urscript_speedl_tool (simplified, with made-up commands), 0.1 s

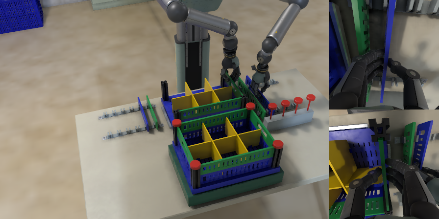R 296 1166 1607, 7 100 2, 97 -7 25, 7, tips 0 -13 145, 23 11 147, 0 11 147, -23 11 147. L 459 1254 1583, 0 100 0, 96 0 26, 2, tips 0 13 144, 23 -6 146, 0 -6 146, -23 -6 146. Base. Camera 1314, -4 65 76, 100 6 0

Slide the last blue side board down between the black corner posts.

right: speedl(in_tool([-0.001, -0.014, -0.124, 0.00, 0.00, 0.00]), a=5)
right: rq_move(213)
right: set_thumb([0.000, -0.048, -0.001])
right: set_index([0.000, 0.040, 0.000])
right: set_middle([0.000, 0.034, 0.000])
right: set_ring([0.000, 0.049, -0.004])
left: speedl(in_tool([-0.001, 0.002, -0.114, 0.00, 0.00, 0.00]), a=5)
left: rq_move(255)
left: set_thumb([0.000, 0.000, 0.000])
left: set_index([0.000, 0.000, 0.000])
left: set_middle([0.000, 0.000, 0.000])
left: set_ring([0.000, 0.000, 0.000])
set_base([0.000, 0.000, 0.00])
